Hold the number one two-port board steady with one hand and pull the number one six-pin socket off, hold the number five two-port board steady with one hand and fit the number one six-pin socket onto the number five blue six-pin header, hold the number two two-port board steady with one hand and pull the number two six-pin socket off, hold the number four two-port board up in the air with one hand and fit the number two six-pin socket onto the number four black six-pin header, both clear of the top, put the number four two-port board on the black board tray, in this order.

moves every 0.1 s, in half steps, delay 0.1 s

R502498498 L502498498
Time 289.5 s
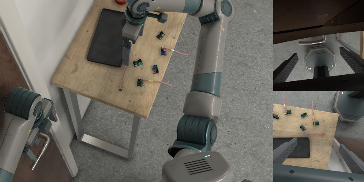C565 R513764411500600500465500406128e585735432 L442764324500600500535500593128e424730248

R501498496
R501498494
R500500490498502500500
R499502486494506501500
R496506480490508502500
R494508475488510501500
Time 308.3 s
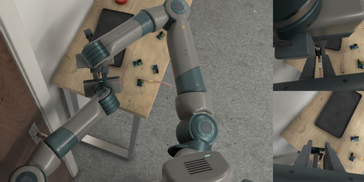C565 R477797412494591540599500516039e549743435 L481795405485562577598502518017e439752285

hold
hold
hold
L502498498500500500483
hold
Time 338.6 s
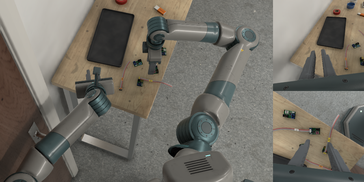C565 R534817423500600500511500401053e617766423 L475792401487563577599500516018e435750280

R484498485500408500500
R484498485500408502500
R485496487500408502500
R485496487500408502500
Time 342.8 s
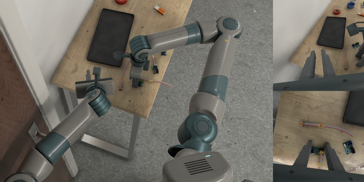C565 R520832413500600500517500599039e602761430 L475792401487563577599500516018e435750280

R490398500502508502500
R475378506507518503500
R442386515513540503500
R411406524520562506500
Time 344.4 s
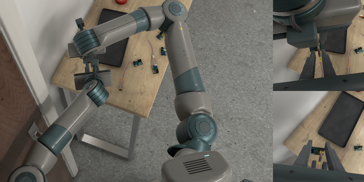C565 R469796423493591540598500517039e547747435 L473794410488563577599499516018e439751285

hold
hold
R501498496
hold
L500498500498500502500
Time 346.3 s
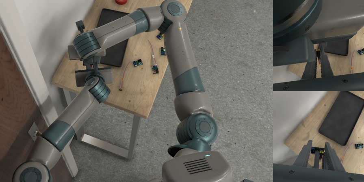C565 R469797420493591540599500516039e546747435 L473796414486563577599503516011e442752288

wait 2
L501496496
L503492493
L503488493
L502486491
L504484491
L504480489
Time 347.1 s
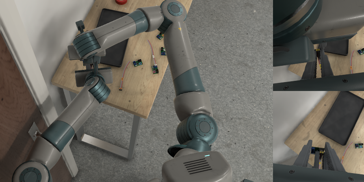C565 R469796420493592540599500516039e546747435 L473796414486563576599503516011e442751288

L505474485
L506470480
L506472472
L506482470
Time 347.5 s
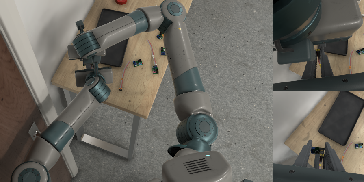C565 R469796421493591540599500516039e546747435 L473793412486563576599503516011e441749287

L504488470
L505492476
L503494485
L502496491
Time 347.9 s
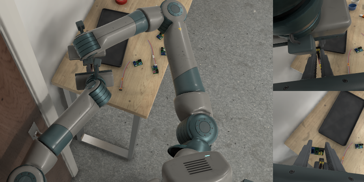C565 R469797420493591540599500516039e546747435 L474791408486563576599503516011e439748284

hold
hold
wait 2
R511496514497492497500 L504502483500500498500
R525496527494480491500 L507506468501500496500
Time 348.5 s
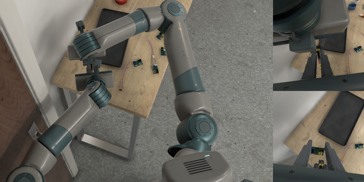C565 R469797421493591540599500516039e546747435 L474791407486563576599503516011e439747284

R554510523488462482500 L508508461
R584528501484444477500 L509506465501500496500
R605546482482432473500 L505504476
R615552472480426474500
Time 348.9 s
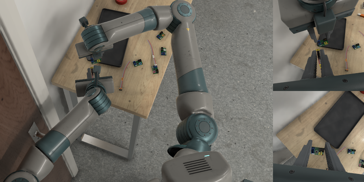C565 R478799423494594533592493538039e555749436 L475792402487563577599500516011e436749281

R616554470478424474500
R616554468476422477500
R618554467475422479500
R615556466473422481500
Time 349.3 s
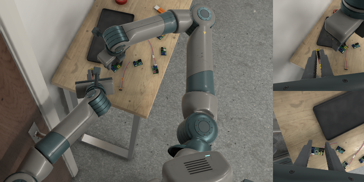C565 R494807420496598521571488570039e574754436 L475792401487563577599500516011e435749280

R613560466474422485500
R606566470477428489500
R583574477482444494500
R556578483487462497500
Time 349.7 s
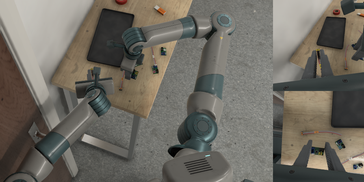C565 R514819414499600504529496596039e594759433 L475792401487563577599500516011e435749279

R528568489
R513554495
R505534497500496500500
R502520498
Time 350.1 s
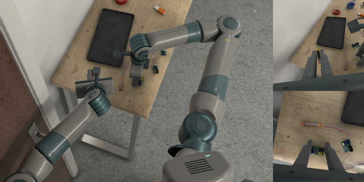C565 R519829413500600500517500599039e602760430 L475792401487563577599500516011e435749279

hold
hold
R502500498
hold
hold
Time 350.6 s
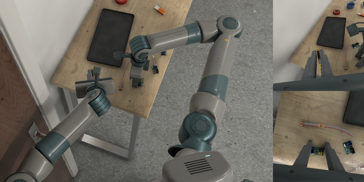C565 R519832413500600500516500599039e602760430 L475792401487563577599500516011e435749280

R502498498500500500511
hold
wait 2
R502494498
R502468500500502500500
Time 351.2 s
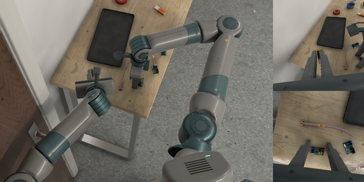C565 R520832413500600500516500599050e602760430 L475792401487563577599500516011e435749279

R501438504500506500503e498502500
R501416522500526500500e500502500
R502416545500550500500e502502500
R503438567500572500500e504500499
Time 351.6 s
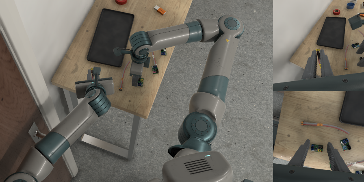C565 R520825414500600500520500598053e603760430 L475792401487563577599500516011e435749279

R504466581500586500500e504500499
R503488587500592500500e504500499
R503498587502594500500e500500500
R504508583502590500500e498500500
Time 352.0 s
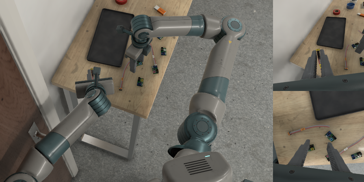C565 R520817424500600499554501584053e604760429 L475792401487563577599500516011e435749279

R505520575502582500500e496500501
R504536554502558500500e498502500
R503544532502534500500e498502500
R501536512e498502500
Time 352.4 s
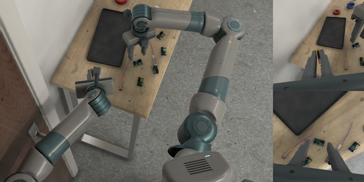C565 R520820439500600499590500544053e604760429 L475792401487563577599500516011e435749279

Re498502500
hold
hold
R502498498
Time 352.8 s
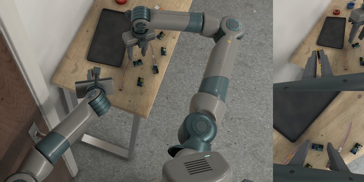C565 R520825441500600500592500539053e604761429 L475792401487563577599500516011e435749279

hold
R502504498500502500490
R502514498500504500500
R502524498
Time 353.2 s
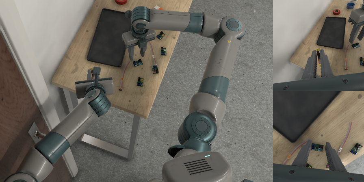C565 R520825441500600500592500539043e604761429 L475792401487563577599500516011e435749279

R502530498500504500500
R502528498
R502524498
R500516498
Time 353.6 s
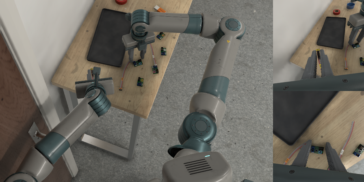C565 R520831441500600500593500536043e604761429 L475792401487563577599500516011e435749279

hold
hold
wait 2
R502500498500500500460
R502500498500500500460
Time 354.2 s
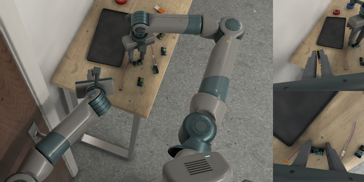C565 R520832441500600500593500536042e604761429 L475792401487563577599500516011e435749279

R502500498500500500461
hold
R502486498
R499458496
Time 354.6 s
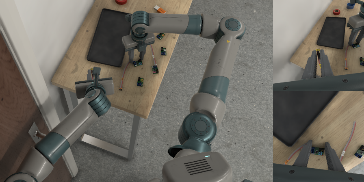C565 R520832441500600500593500536039e604761429 L475792401487563577599500516011e435749279

R487428495504502501500
R464402488509504502500
R436398480515508503500
R408408474521510503500e406482529
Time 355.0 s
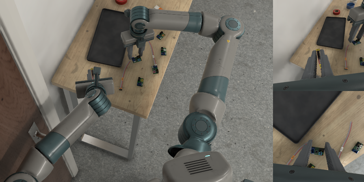C565 R517821440499600502594500535039e603761430 L475792401487563577599500516011e435749279

R389424472526512504500e386474532 Le503500503
R378432470528514506500e373470529
R376436469528514508500e368462522 L501498506
R378436468528514508500e364466516 L499496521
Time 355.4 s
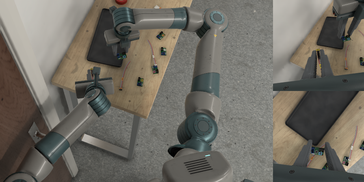C565 R499809436497599516596498528039e587757435 L475792401487563577599500516011e435749279

R378436466528514508500e361462509 L496494538
R378436466527514510500e356462500 L493494551
R386446458527512510500 L493498549
R406460447523510509500 L494502538
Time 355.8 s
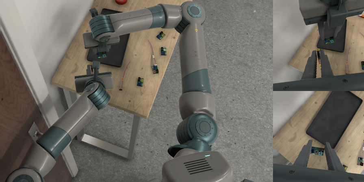C565 R479799431495595531598498520039e564751437 L474792408488563576599500516011e438749283

R437478440516506507500 L497504521
R469496444509504504500 L500506510
R490504457
R500506473
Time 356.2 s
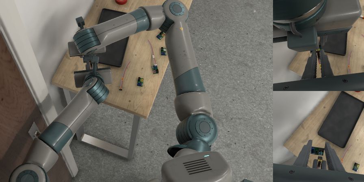C565 R469796423493592540599500516039e548747435 L473793412487563576599500516011e440750286

hold
hold
hold
hold
L500498498
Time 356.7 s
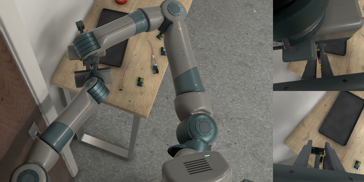C565 R469797420493591540599500516039e546747435 L473793412487563577599500516011e440750286

L498498500
L497498503
L498500502
L500502500
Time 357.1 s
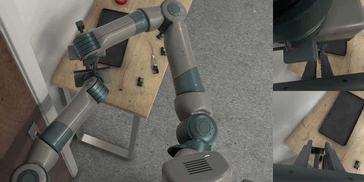C565 R469797420493591540599500516039e546747435 L473793413487563577599500516011e440750286

hold
L502502498
hold
hold
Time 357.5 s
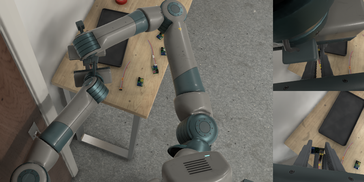C565 R469797420493591540599500516039e546747435 L473794413487563577599500516011e441751287

R502496498
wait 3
L502498500
L502500500
L500504502
L500506500
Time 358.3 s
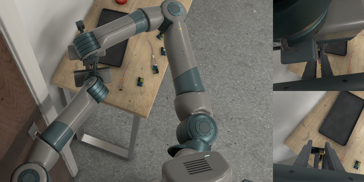C565 R469797421493591540599500516039e546747435 L473794413487563577599500516011e441751287

L500506500
L500506500499498506500
L502506500498496511500
L502504500497494513500
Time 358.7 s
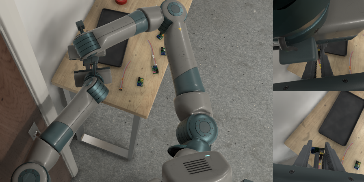C565 R469797421493591540599500516039e546747435 L473795414487563577599500516011e441752287

L502504500
L500504500499502496500
L498504498502508483500
hold
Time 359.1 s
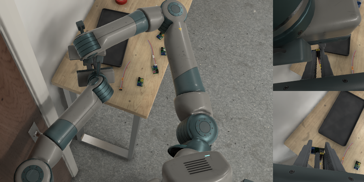C565 R469797421493591540599500516039e546747435 L473795414482562576598506519011e443750289

L500502498501502494500
hold
hold
L502502500
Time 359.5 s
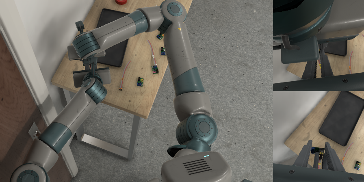C565 R469797421493591540599500516039e546747435 L473795414488562577599499516011e441752287

hold
hold
L500504500497496507500
L500504502497494513500
